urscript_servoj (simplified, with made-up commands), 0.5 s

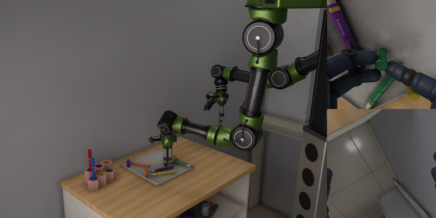R joints -30 48 43 15 -110 23, 640 131 150, 28 15 -95, 95 10 30, 126, tips 0 -75 146, 12 73 147, -12 73 147. L joints 43 -1 96 35 -74 118, 424 459 25, 0 0 -100, 97 -26 0, 6, tips 0 13 130, 12 -13 131, -12 -7 130. Torso joints 711. Base. Camera -1053 940 781, 91 -28 -31, -30 -96 1
right: servoj([-0.5236, 0.8433, 0.7578, 0.2584, -1.9228, 0.4071])
right: rq_move(0)
right: set_thumb([0.000, -0.075, 0.146])
right: set_index([0.012, 0.073, 0.147])
right: set_middle([-0.012, 0.073, 0.147])
left: servoj([0.7526, -0.0202, 1.6775, 0.6061, -1.2957, 2.0677])
left: rq_move(244)
left: set_thumb([0.000, 0.013, 0.130])
left: set_index([0.012, -0.013, 0.131])
left: set_middle([-0.012, -0.007, 0.130])
set_torso([0.711])
set_base([0.000, 0.000, 0.0000])

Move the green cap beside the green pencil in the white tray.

left: rq_move(216)
left: set_thumb([0.000, 0.018, 0.130])
left: set_index([0.012, -0.018, 0.131])
left: set_middle([-0.012, -0.017, 0.131])
set_base([0.000, 0.000, 0.0003])
